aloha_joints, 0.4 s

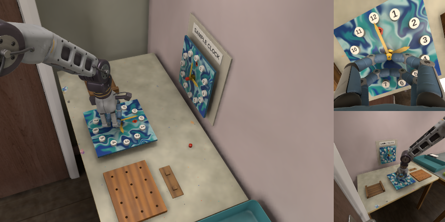R joints -36 38 100 -15 35 160, 810 324 857, 19 -4 -98, -37 -93 -3, 8, tips 18 -12 131, 18 12 131, -18 6 130, -18 -6 130. Torso joints 371. Base. Camera 630 -412 1723, 32 60 -73, 91 -40 7
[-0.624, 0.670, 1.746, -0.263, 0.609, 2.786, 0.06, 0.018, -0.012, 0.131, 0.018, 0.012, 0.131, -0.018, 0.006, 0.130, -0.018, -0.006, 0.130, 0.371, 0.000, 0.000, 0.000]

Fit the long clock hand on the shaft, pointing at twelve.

[-0.624, 0.681, 1.748, -0.267, 0.596, 2.791, 0.00, 0.018, -0.008, 0.128, 0.018, 0.007, 0.128, -0.018, 0.000, 0.127, -0.018, -0.001, 0.127, 0.371, 0.000, 0.000, 0.000]
